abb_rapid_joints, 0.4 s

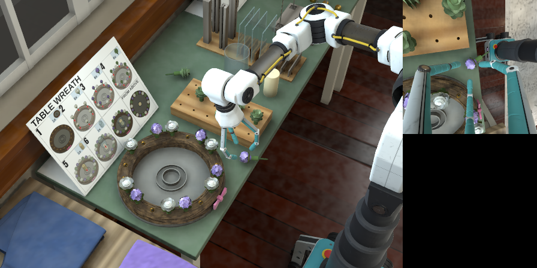R joints 74 21 -89 105 86 -97 -61, 452 1 847, -23 -10 -97, -80 58 13, 53, tips 0 -33 200, 28 17 200, -29 17 200. Torso joints 378. Base. Camera -1 936 2229, 33 -52 -78, -85 -53 -1
MoveAbsJ [74.5,20.9,-89.1,104.6,86.0,-96.6,-60.6], vmax, fine, tool0;
g_MoveTo 53.5;
Set_thumb [0.0,-33.5,199.6];
Set_index [28.4,16.6,199.5];
Set_middle [-28.5,16.8,199.9];
Set_torso [378.1];
Set_base [0.0,0.0,0.0];

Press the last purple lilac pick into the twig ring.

MoveAbsJ [73.3,20.7,-90.4,104.5,84.5,-96.0,-61.3], vmax, fine, tool0;
g_MoveTo 53.7;
Set_thumb [0.0,-33.8,199.6];
Set_index [28.4,16.5,199.5];
Set_middle [-28.8,16.8,199.9];
Set_base [-0.2,-0.1,0.0];
